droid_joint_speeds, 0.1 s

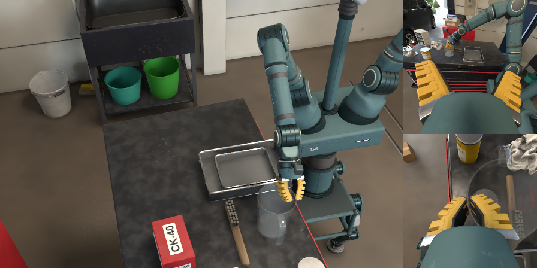R joints 15 8 -1 111 -26 18 171, 568 -372 150, 63 -6 -77, 9 -98 15, 1. L joints 2 -4 -2 114 61 85 67, 395 109 357, -2 -99 -15, -100 3 -5, 87. Torso joints 151. Camera 1424 -792 1359, -70 12 -71, 20 98 -3

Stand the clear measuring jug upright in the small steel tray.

[-0.97, -0.09, -0.99, 0.06, 0.03, 0.01, 0.15, 1.00, 0.01, -0.02, -0.01, 0.02, 0.00, 0.01, -0.01, 0.00, 0.002]
